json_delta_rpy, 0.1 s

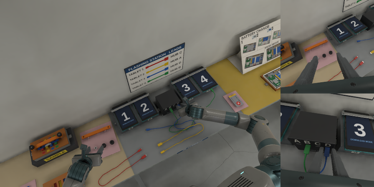R 688 -203 879, 65 -1 -76, -1 -100 0, 25. L 578 393 1112, 58 -25 -78, -39 -92 0, 60. Base. Camera 110 217 2179, 52 -14 -84, -43 -90 -11

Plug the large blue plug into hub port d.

{"right": {"position": {"x": -1.0, "y": 0.4, "z": 2.1}, "grip": 0.23}}
